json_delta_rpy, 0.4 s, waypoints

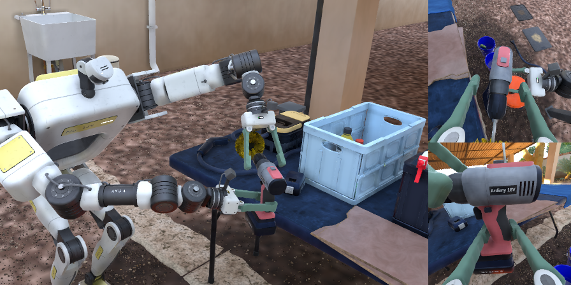R 864 219 129, 44 87 -20, 89 -45 1, 43. L 823 239 238, 53 -30 -79, -48 -88 0, 96. Camera 1586 -753 849, -64 65 -40, 70 72 4

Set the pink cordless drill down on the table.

{"right": {"position": {"x": -1.3, "y": -0.6, "z": 3.8}, "rotation": {"roll": 0.4, "pitch": 0.5, "yaw": 0.0}, "grip": 0.27}, "left": {"position": {"x": 8.4, "y": -6.9, "z": -13.2}, "rotation": {"roll": 0.0, "pitch": -0.2, "yaw": 0.0}}}
